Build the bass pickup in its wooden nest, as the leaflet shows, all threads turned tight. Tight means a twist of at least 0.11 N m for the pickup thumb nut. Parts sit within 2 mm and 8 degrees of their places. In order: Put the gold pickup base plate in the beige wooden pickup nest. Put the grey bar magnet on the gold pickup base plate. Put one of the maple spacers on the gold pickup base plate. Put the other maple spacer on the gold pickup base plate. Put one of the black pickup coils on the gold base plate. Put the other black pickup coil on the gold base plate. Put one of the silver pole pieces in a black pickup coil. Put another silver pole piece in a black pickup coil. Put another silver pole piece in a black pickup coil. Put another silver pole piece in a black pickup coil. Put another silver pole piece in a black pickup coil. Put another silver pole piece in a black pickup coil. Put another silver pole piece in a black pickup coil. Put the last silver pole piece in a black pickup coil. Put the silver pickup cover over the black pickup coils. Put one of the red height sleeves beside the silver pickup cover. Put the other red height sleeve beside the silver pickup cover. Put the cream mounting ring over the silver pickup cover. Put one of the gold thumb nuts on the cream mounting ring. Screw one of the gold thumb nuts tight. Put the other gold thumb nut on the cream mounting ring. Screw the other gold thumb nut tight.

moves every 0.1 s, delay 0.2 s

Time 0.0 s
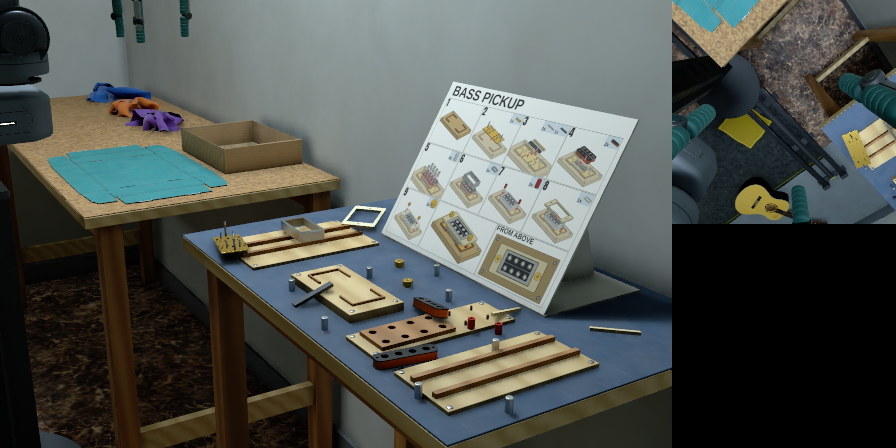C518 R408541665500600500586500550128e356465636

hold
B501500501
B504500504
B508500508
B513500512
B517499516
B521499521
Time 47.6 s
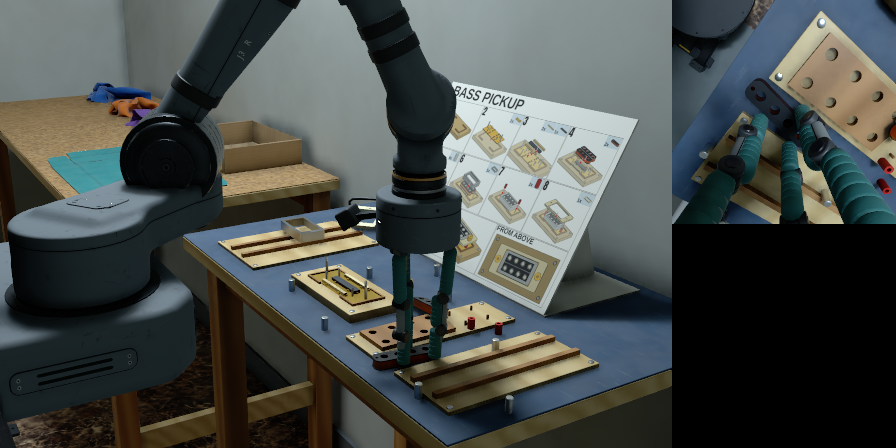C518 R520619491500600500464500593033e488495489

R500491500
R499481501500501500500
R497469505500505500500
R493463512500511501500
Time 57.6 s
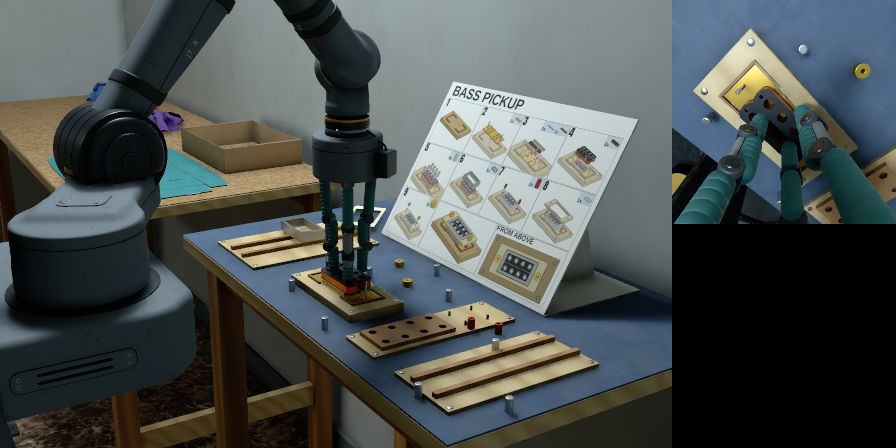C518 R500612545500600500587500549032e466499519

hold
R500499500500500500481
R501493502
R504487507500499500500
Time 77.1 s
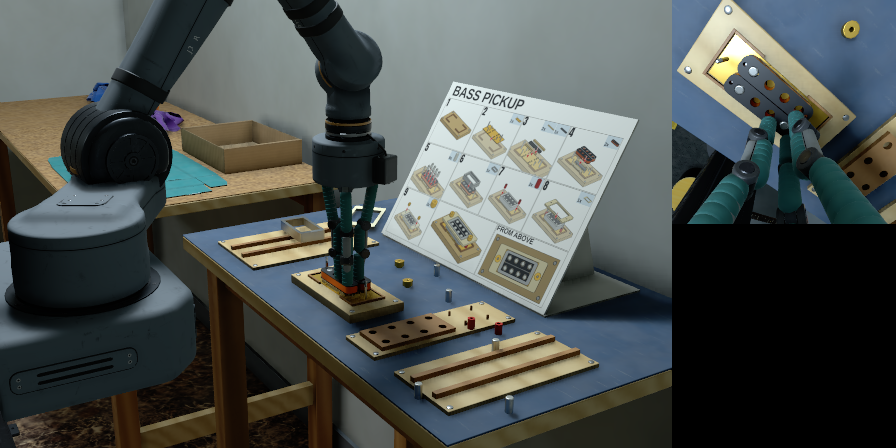C518 R500611537500600500592500540016e466496514

R541492502500497500500
R549497503500497501500
R550500502500497501500
R549501502500497500500
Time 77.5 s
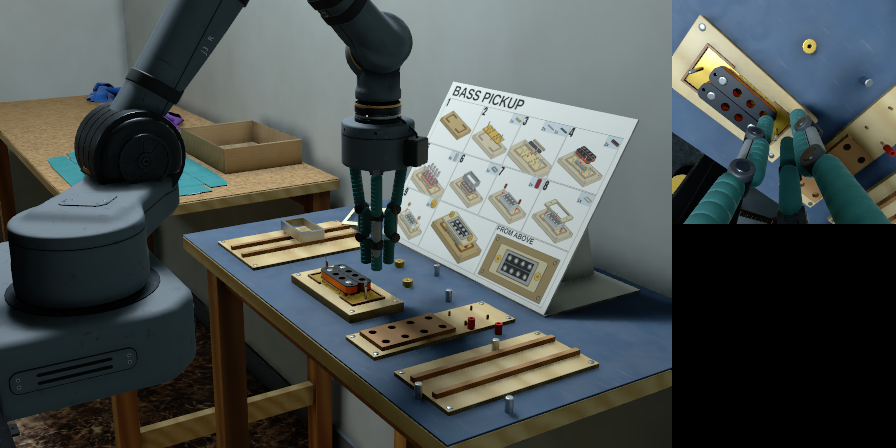C518 R513606537500600500590500543021e471496513

R543503502500497499500
R534507502501498499500
R521510501501498499500
R508511500
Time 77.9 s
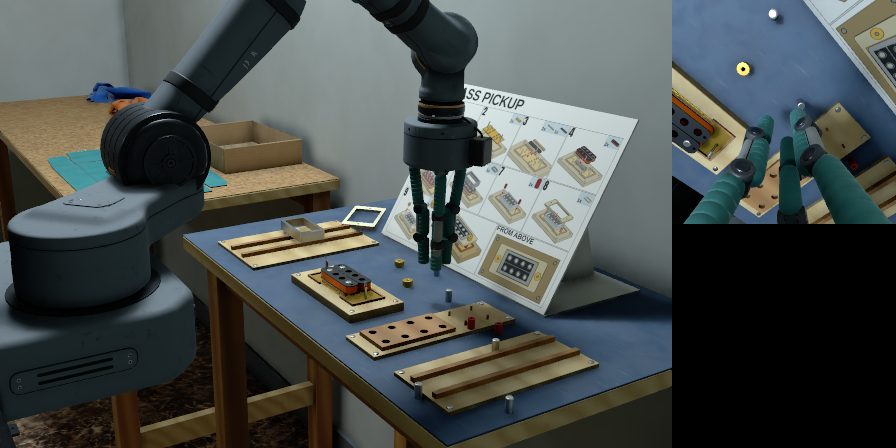C518 R533607538499600499588502547021e487504514

R500509501
R499504501
hold
hold
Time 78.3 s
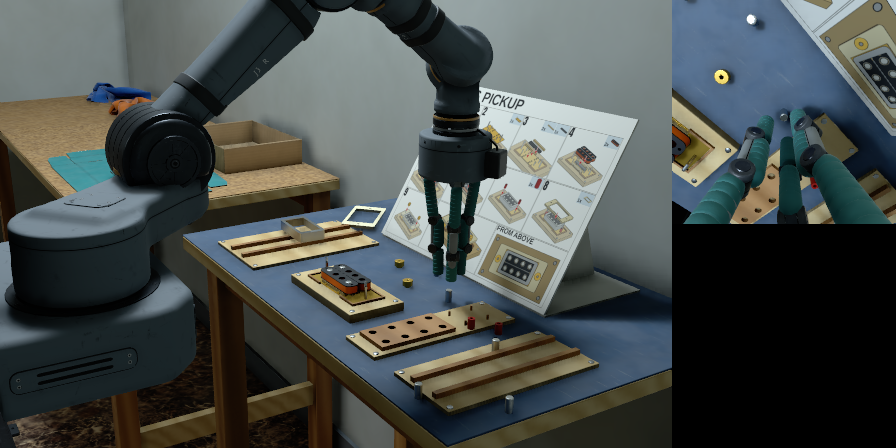C518 R537611538499600500588501548021e493507515

R500505500
R500510500
R500512500500501500500
R501512500
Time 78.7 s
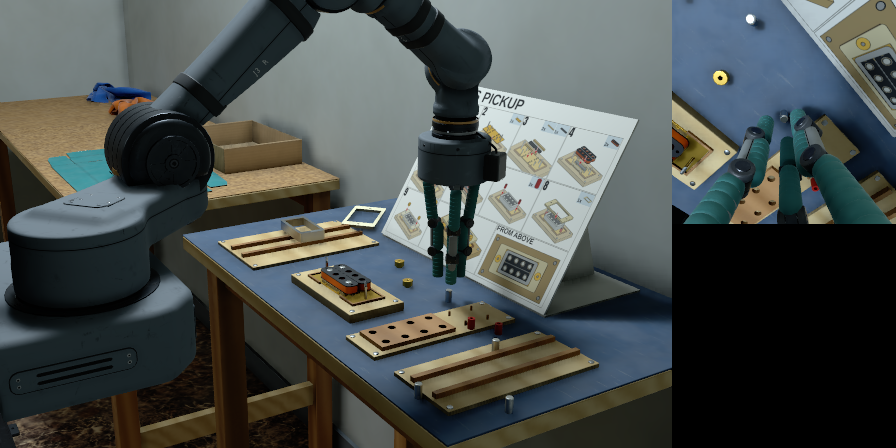C518 R537613538499600500588501548021e493508515

R500510500
R500507500
R500504500
hold
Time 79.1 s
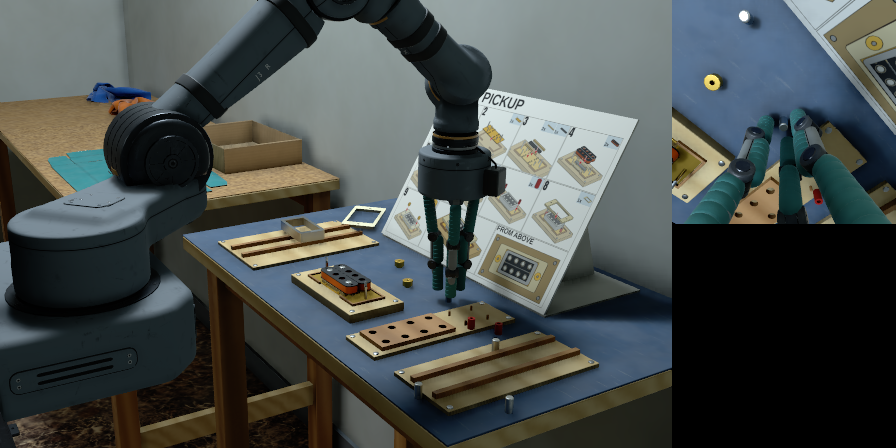C518 R537618538499600500588501547021e494510516

hold
R500499500501500500479
hold
R500500500
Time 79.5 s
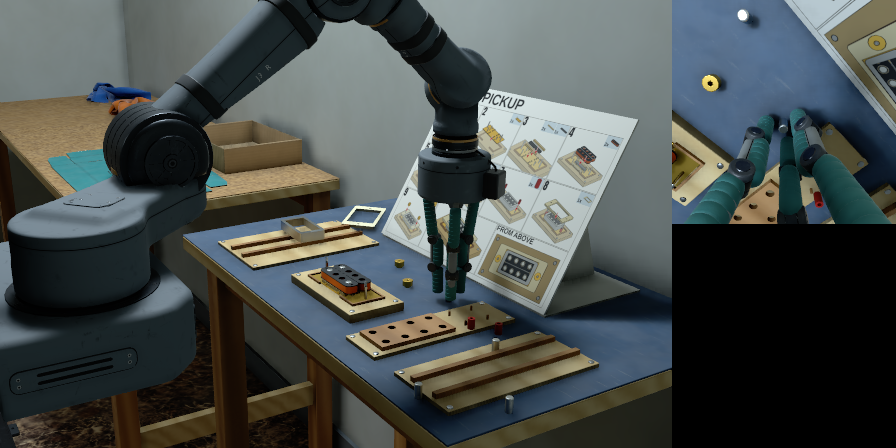C518 R537618538499600500588500547021e495511516

hold
hold
hold
hold
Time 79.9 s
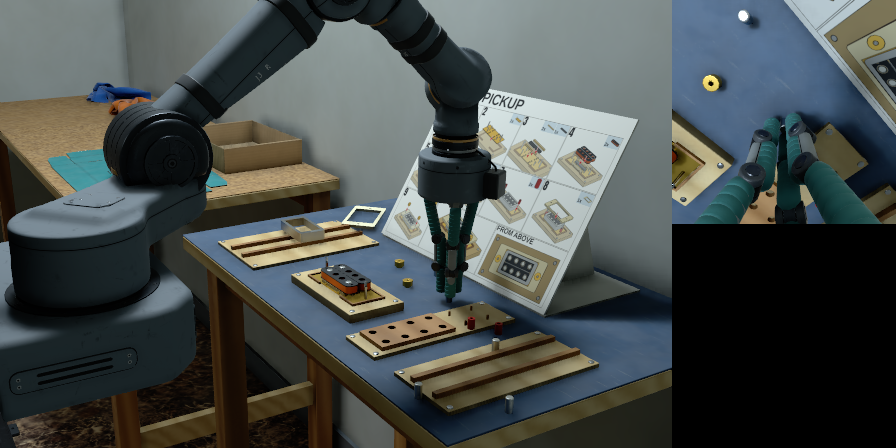C518 R537618538499600501588500547008e495510515

hold
R500499500
R500491500
R499481500
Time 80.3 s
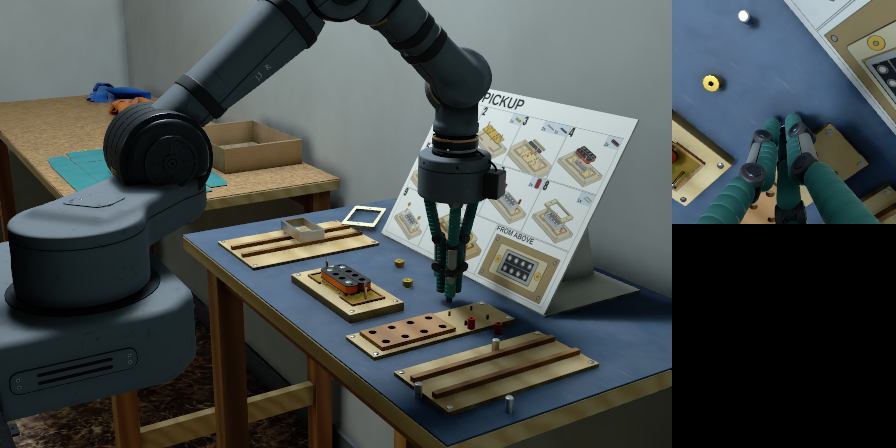C518 R537618538499600501588500547008e495510515

R493469500
R483463500
R466474500499500500500
R453490501e460484501
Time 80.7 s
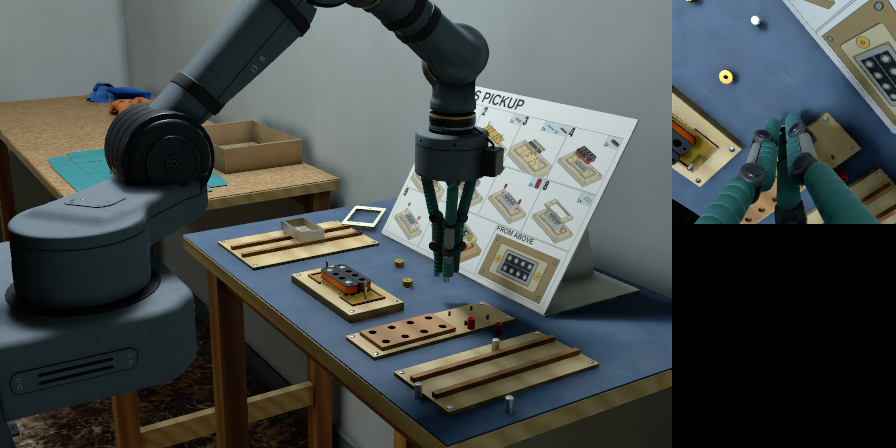C518 R535608539500600501588499547008e491506514

R448498502
R450500502
R461505501
R473510500
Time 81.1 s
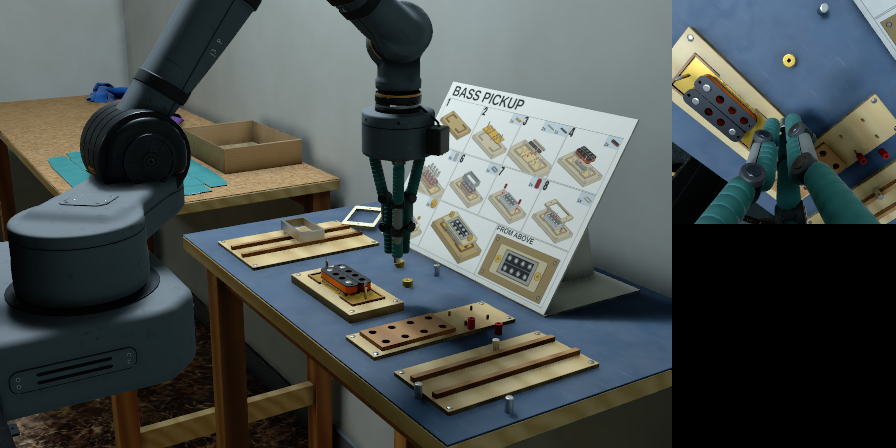C518 R518603539500600501588499547008e475498513

R486513501
R496513500
R500508500
hold
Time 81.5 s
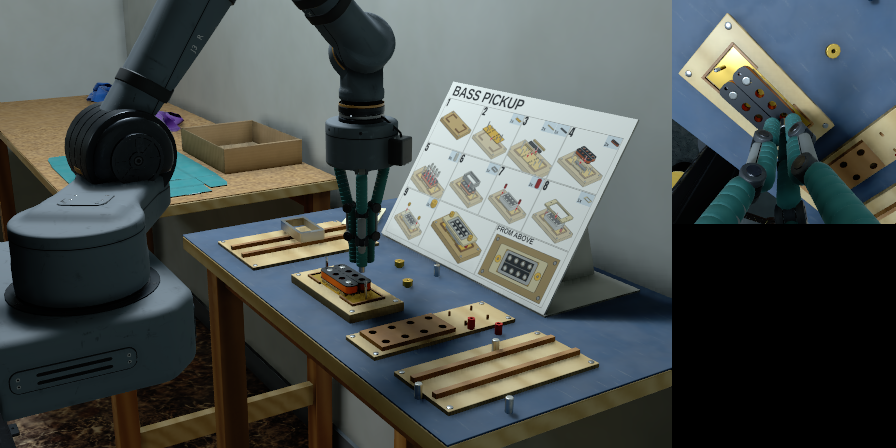C518 R505607539500600500588500547008e467496514

hold
R500500500
R500502500
R500503501500499500500
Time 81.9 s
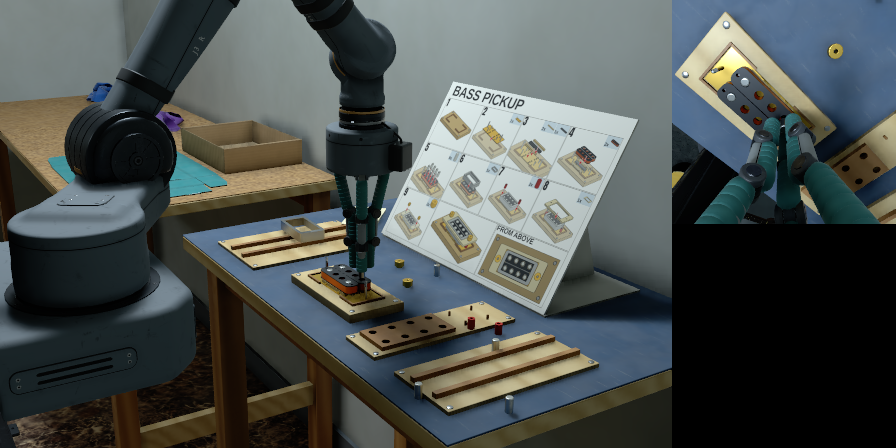C518 R505609539500600500588500547008e468497515

R500504501
R500505500
R500505500
R500505500
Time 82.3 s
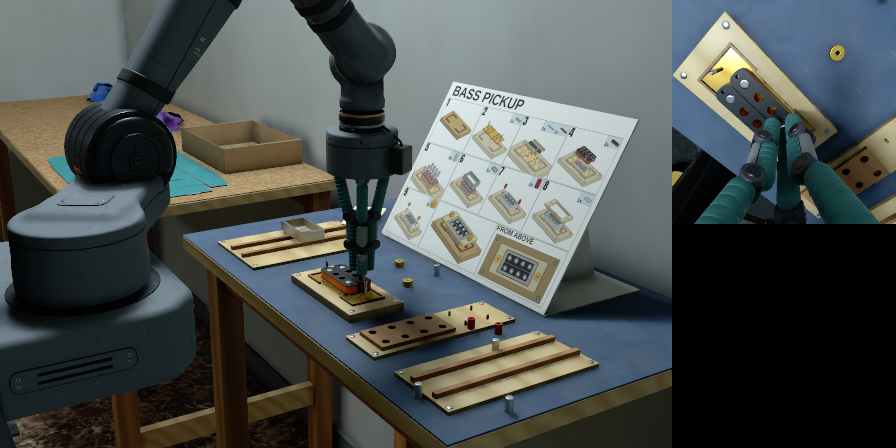C518 R505610540500600500588500548008e468497515

R500504500
R500504500
hold
hold
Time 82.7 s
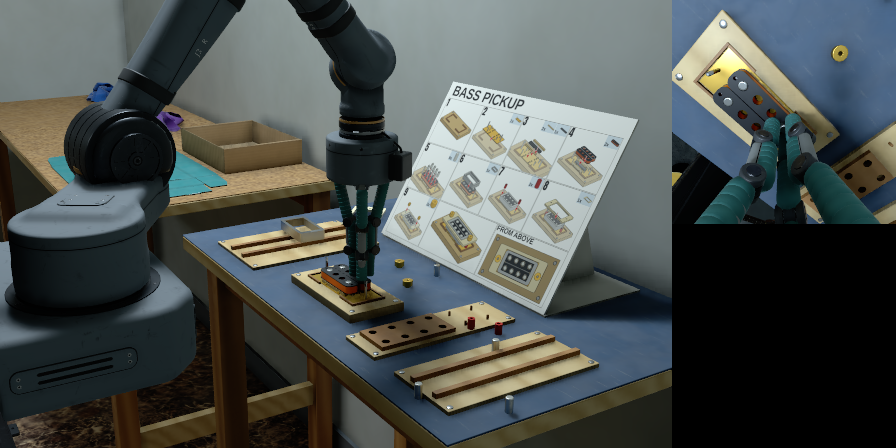C518 R505612540500600500588500548008e469498516

hold
R500500500500500500510
R500500500500500500508
hold
hold
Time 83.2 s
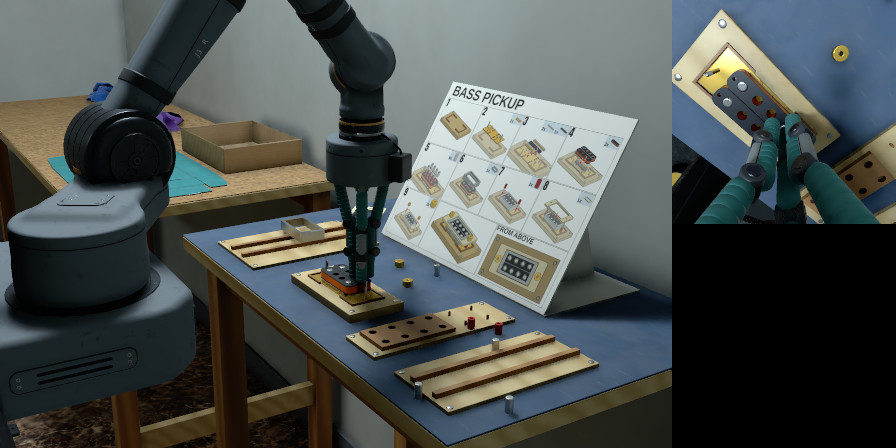C518 R505613540500600500588500548008e469498516

R501495500
R501487501
R509484507500501500505
R522487518
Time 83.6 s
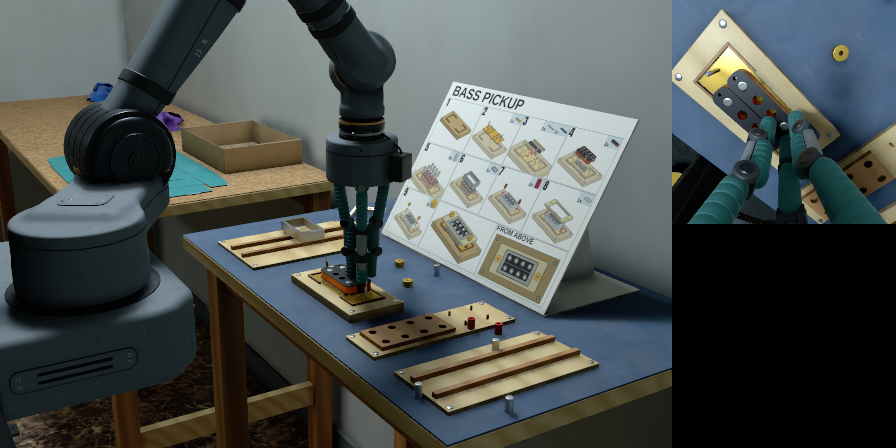C518 R505612540500600500588500548016e469498516

R533493527
R539498532500501500500
R540500533500502500500
R540500533501502500500
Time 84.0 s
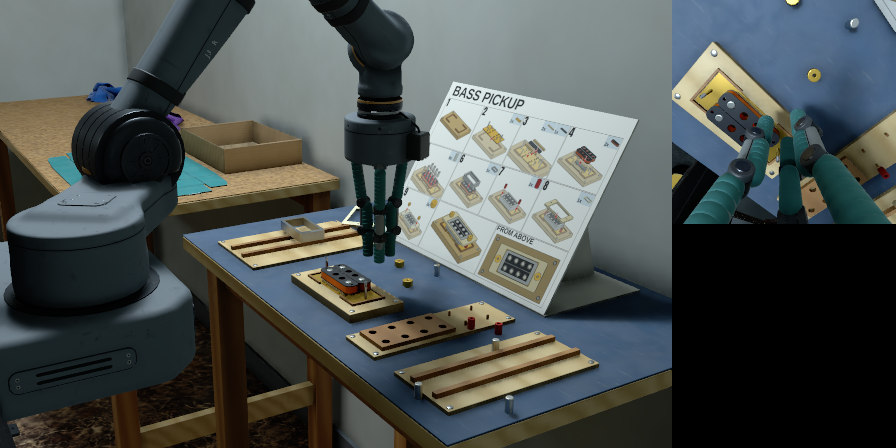C518 R514606547500600500588500547021e474500518

R536503529
R529507523501501500500
R518510515
R508512507
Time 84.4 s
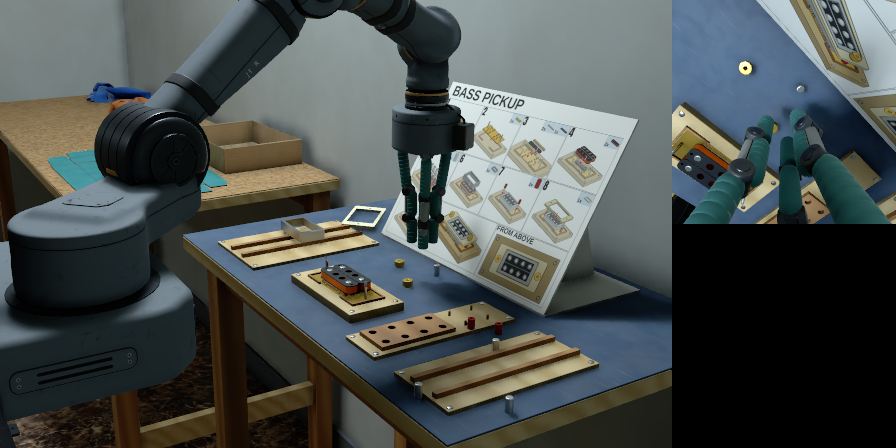C518 R529606559499600499589501545021e488512526

R501510502
hold
R500501500
hold
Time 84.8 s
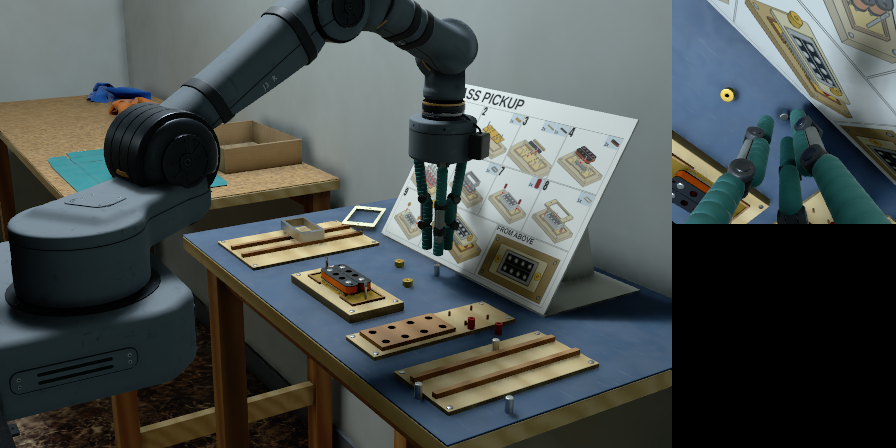C518 R535611564499600500590501544021e494518529

hold
R500505500
R500510500500500499500
R500512500
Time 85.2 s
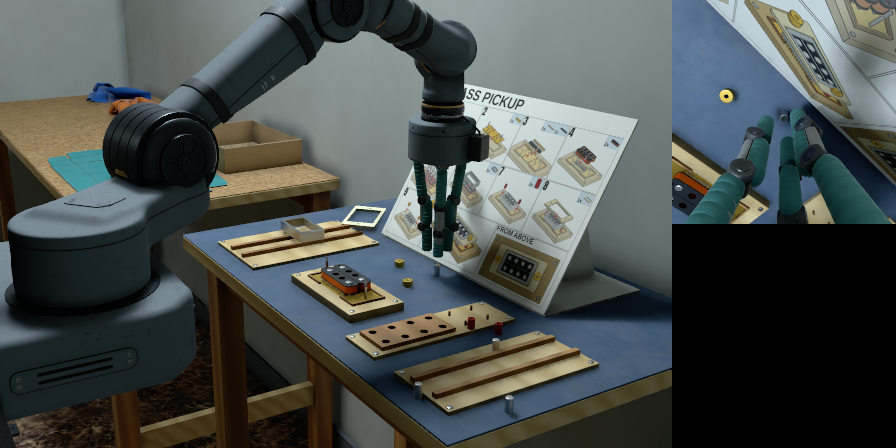C518 R535611564499600500590501544021e493518529

R500511500
R501510500
R500508500
R500504500
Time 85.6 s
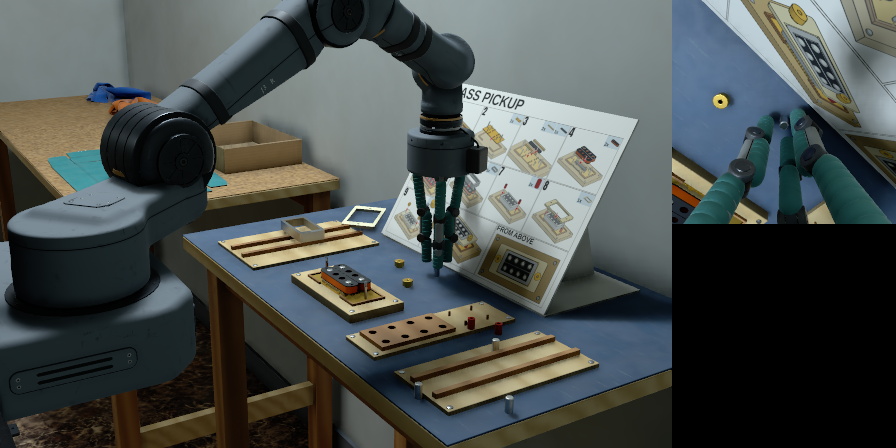C518 R535617564500600500590500544021e494519529

hold
hold
R500500500500500500479
hold
hold
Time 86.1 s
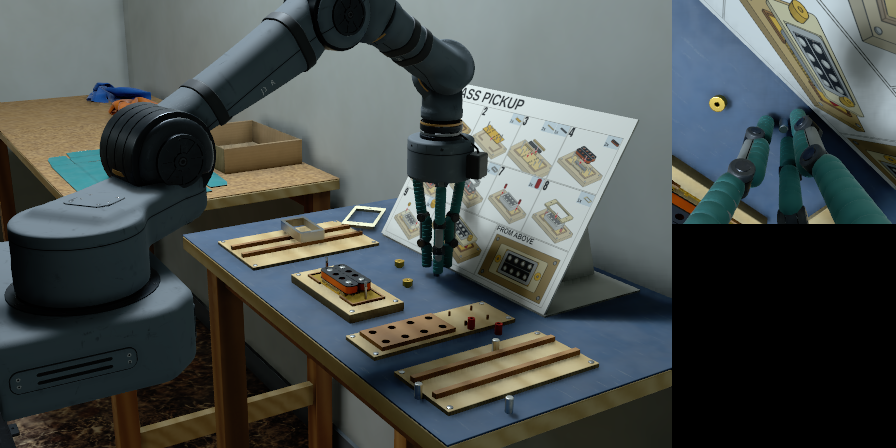C518 R535618564500600500590500544021e494520530

hold
hold
hold
hold
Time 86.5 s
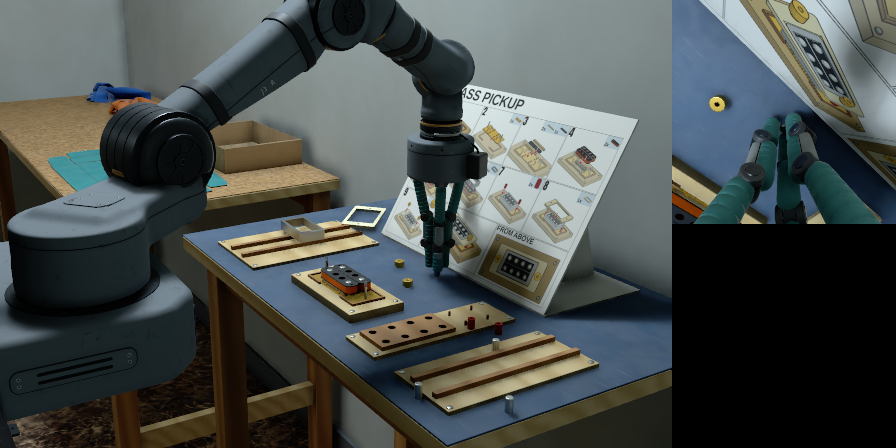C518 R535618564500600500590500544009e494520530

hold
R500496500
R500489500
R498480498
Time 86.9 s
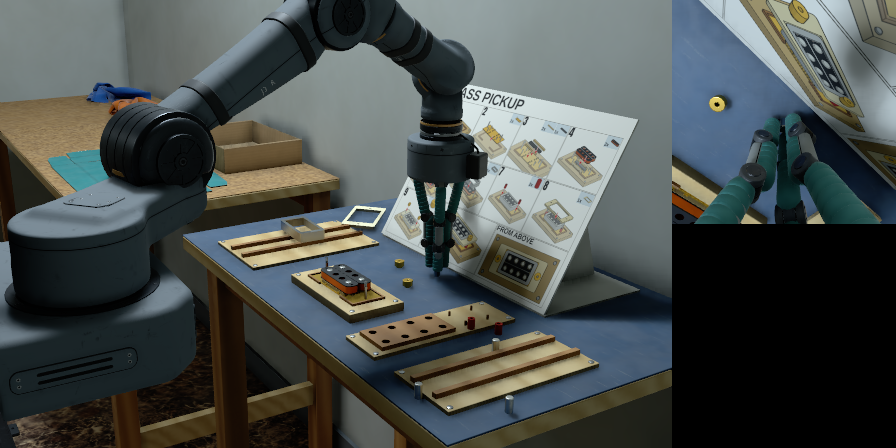C518 R535618564500600500590500544008e494520530

R494471495
R484472489
R471483482
R462494477
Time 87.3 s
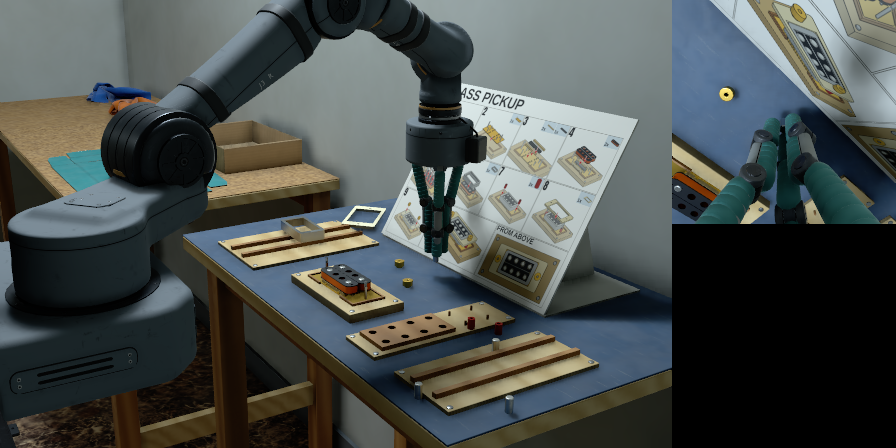C518 R535612564500600500590500544008e491515528

R460499475
R461500475
R462500475
R466501478
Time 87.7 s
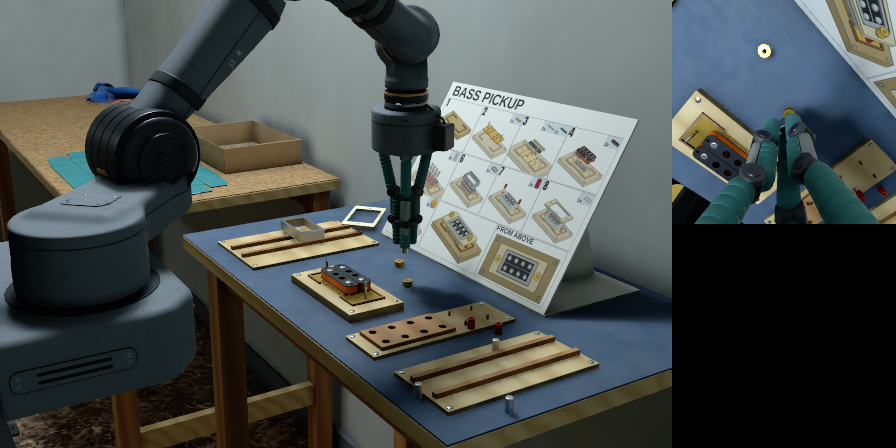C518 R520605554501600501590499544008e478503522

R472503483e478492492
R482506489
R492508495
R499507499
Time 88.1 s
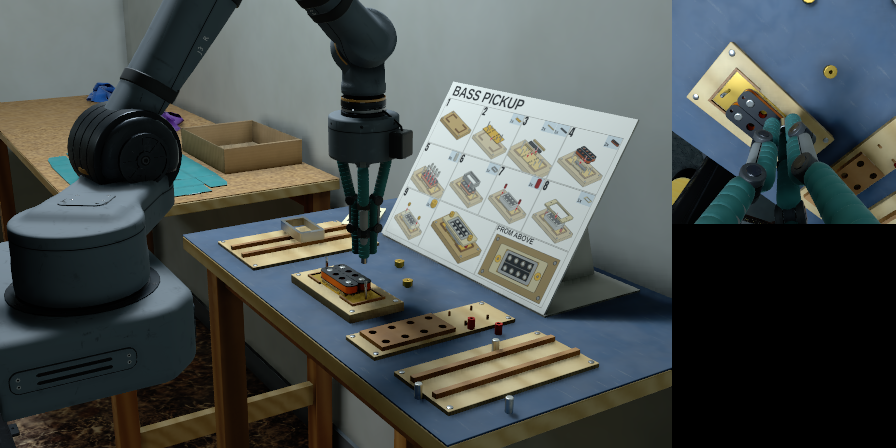C518 R505606545500600501590499544008e467497516

R500504500
R500501500
hold
hold
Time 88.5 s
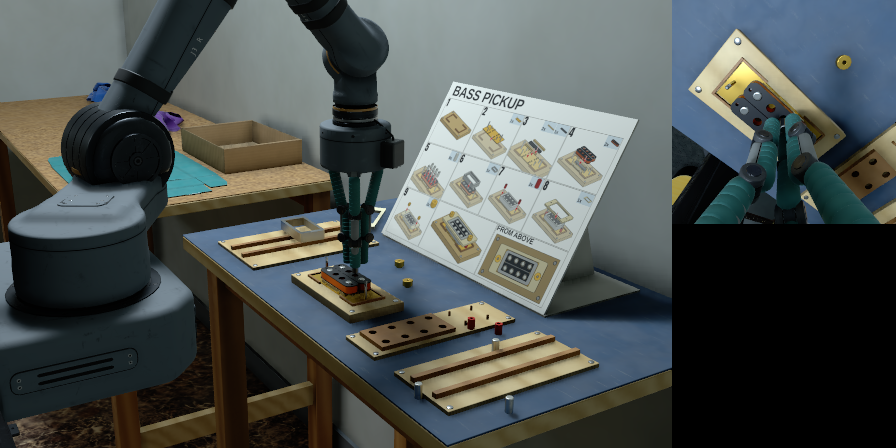C518 R503609544500600500590500544008e466497517

R500501500
R500502500
R500504501
R500505501
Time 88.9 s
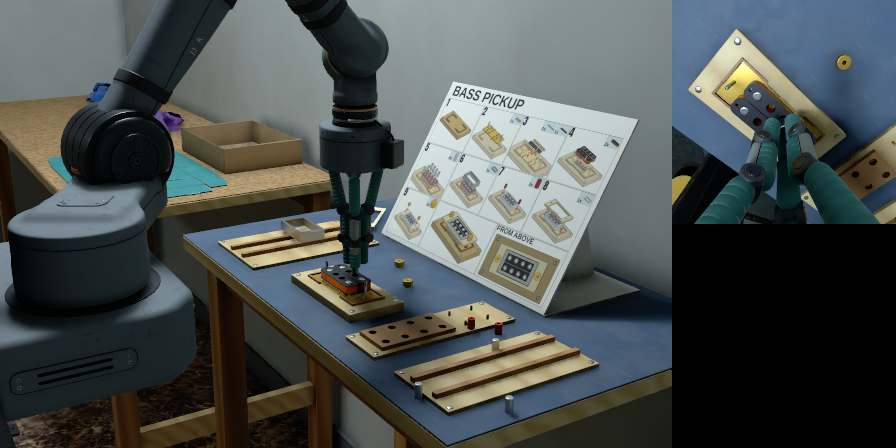C518 R503609544500600500590500544008e466497517

R500505500
R500505500
R500505500
R500505500
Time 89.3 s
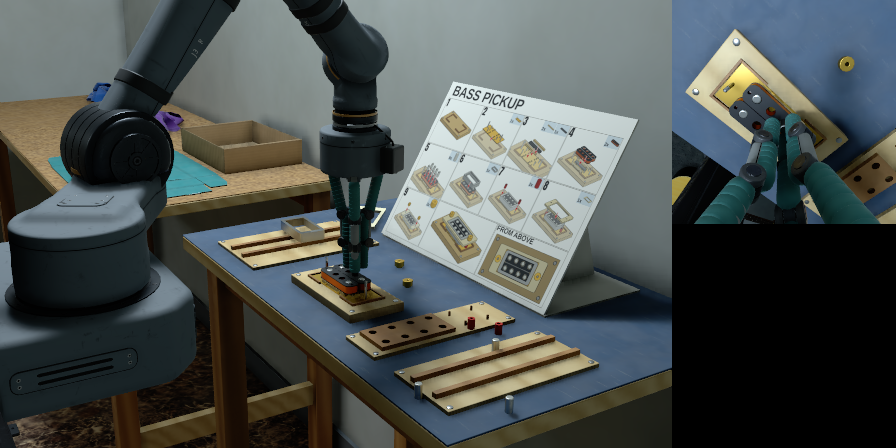C518 R503610544500600500590500544008e467498517

hold
R501501500
hold
hold
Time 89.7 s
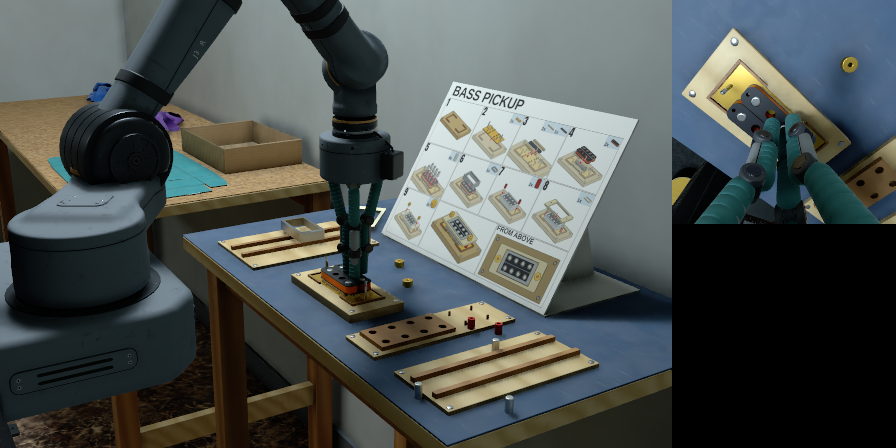C518 R503613544500600500590500544008e468499518

R500500500
hold
R500500500500500500510
R500500500500500500508
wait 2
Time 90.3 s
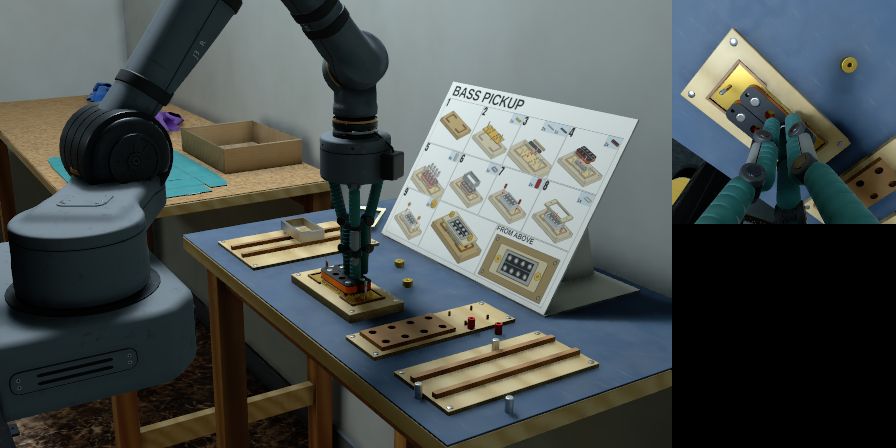C518 R503613544500600500590500544008e468499518

hold
hold
R500496499
R501487499
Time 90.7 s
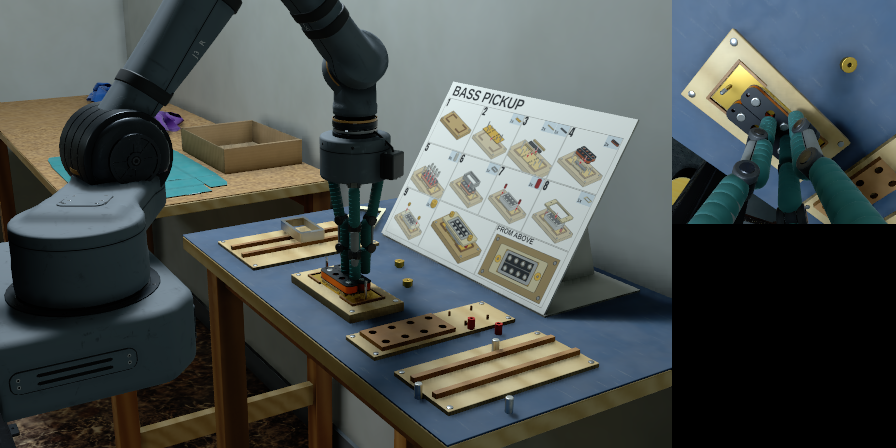C518 R503613544500600500590500544016e468499518

R508483491501500500505
R520487477
R530493465500500501500
R535498461
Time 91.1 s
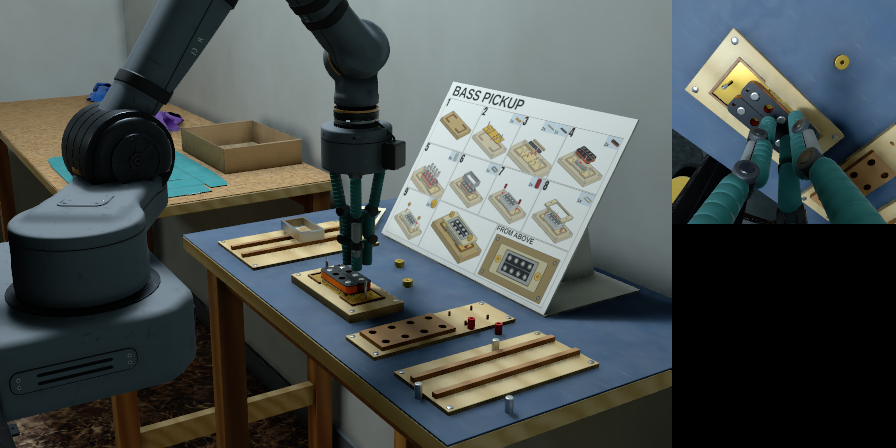C518 R504608542500600501590499544017e467497516

R535500460
R535500459
R535500459
R536500459
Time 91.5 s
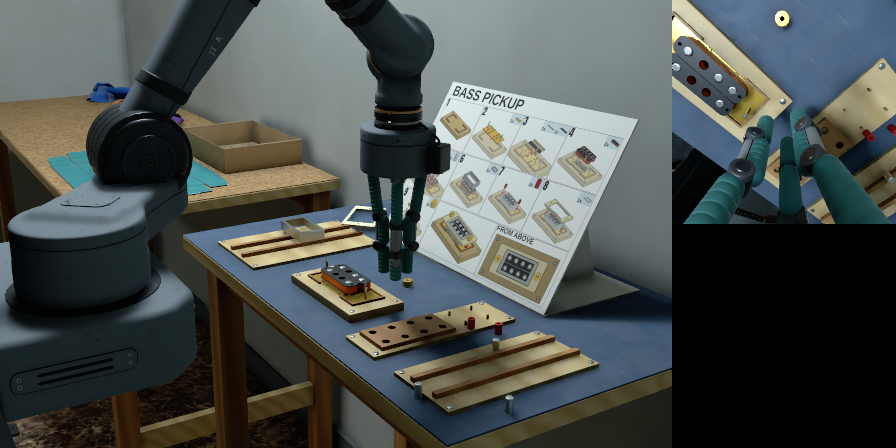C518 R518606526499600501590500544021e476496507

R536500459
R535500460
R532501463
R527502468
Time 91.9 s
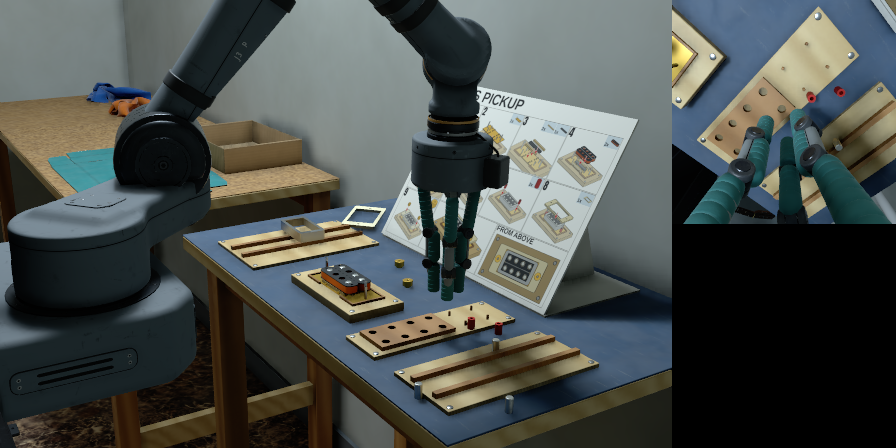C518 R534606508499600501590500544021e488497497

R518505479
R508509491
R502510498
hold
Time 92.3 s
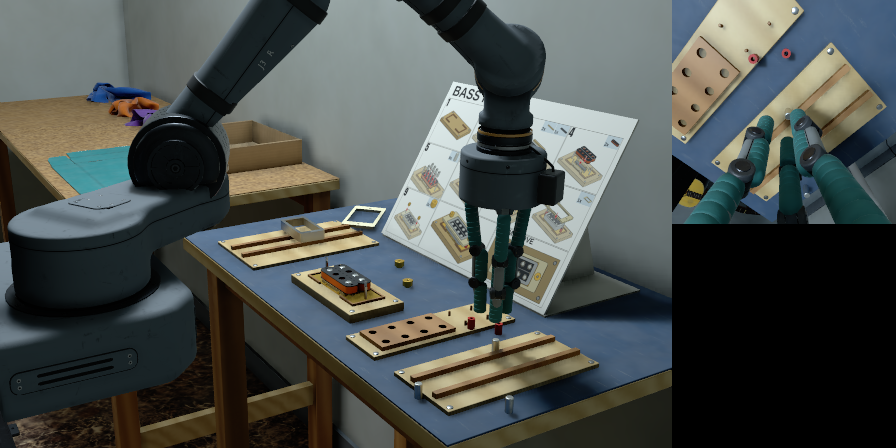C518 R545607494499600501590500544021e498500490

hold
R500500500500499500500
hold
R500500500500500500500
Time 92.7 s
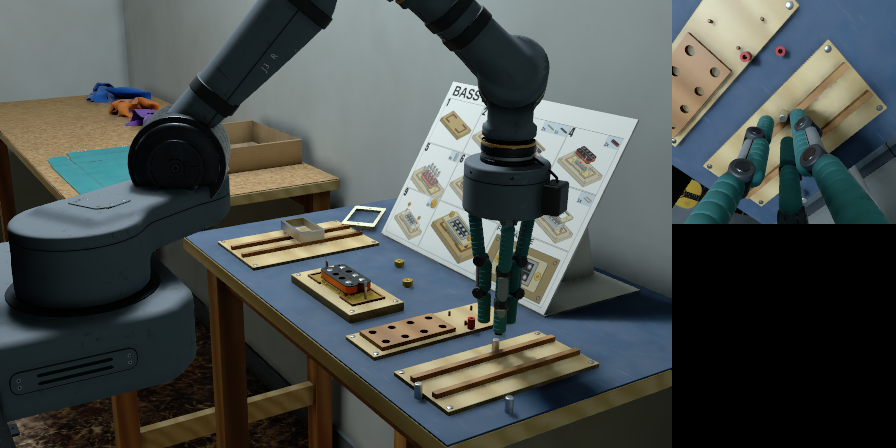C518 R546610494499600501590500544021e499501490

R499502500
R499507500
R500511501
R501512501
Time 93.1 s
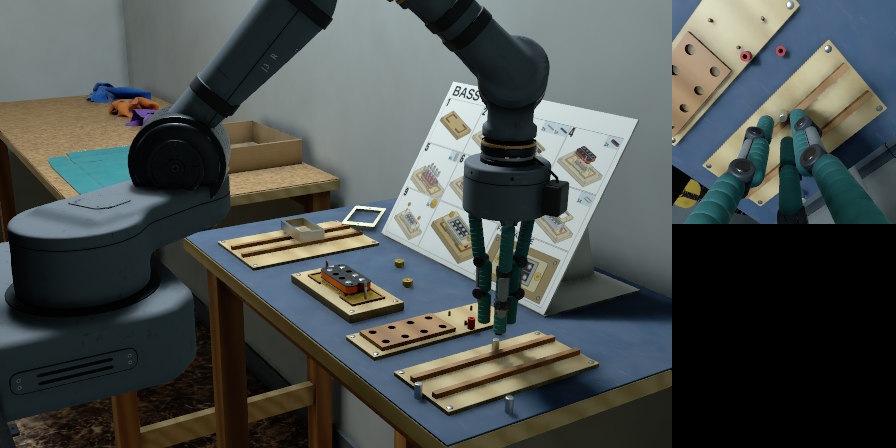C518 R546610494499600501589500545021e499502490

R500511500
R500509500
R500506500
hold
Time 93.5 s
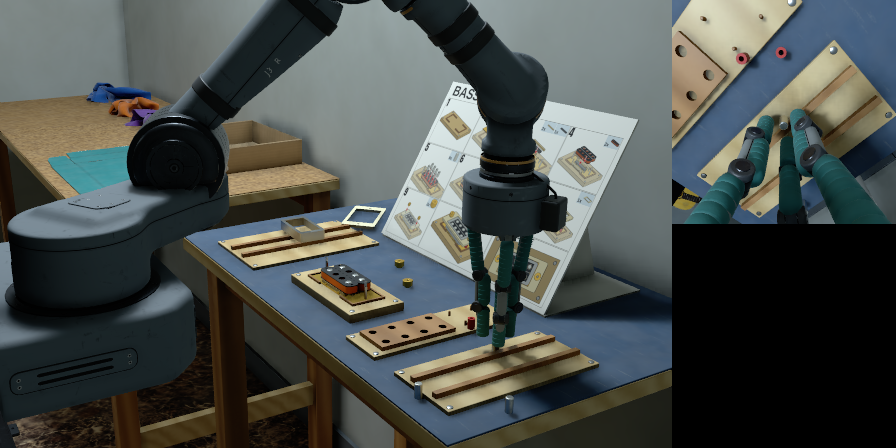C518 R546615494499600501589500545021e501504490

hold
hold
R500500500499500500479
hold
hold
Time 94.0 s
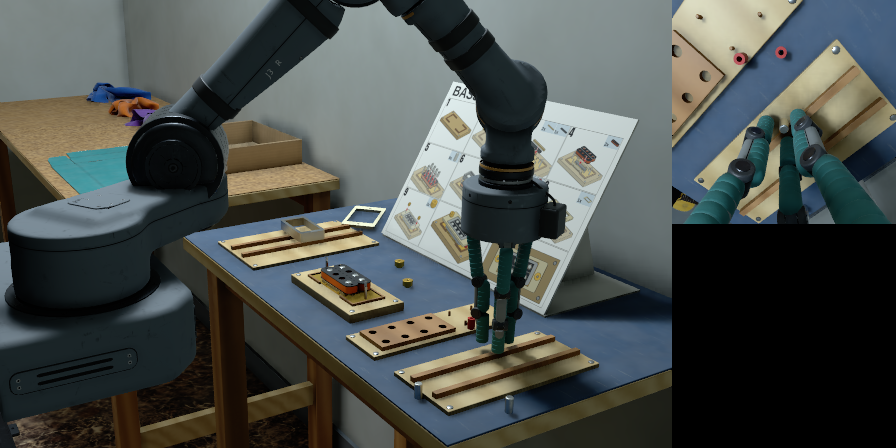C518 R546617494499600501589500545021e502504490

hold
hold
hold
hold
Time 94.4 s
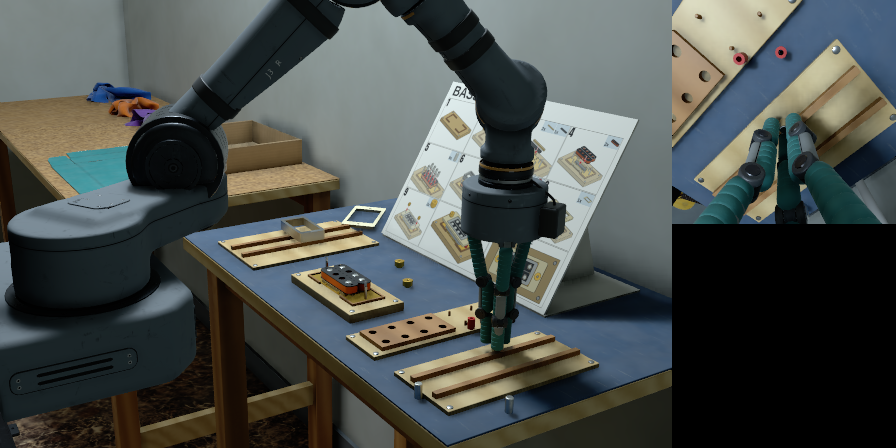C518 R546617494499600500589501545009e502505490

hold
R500495500
R500486500
R496476503
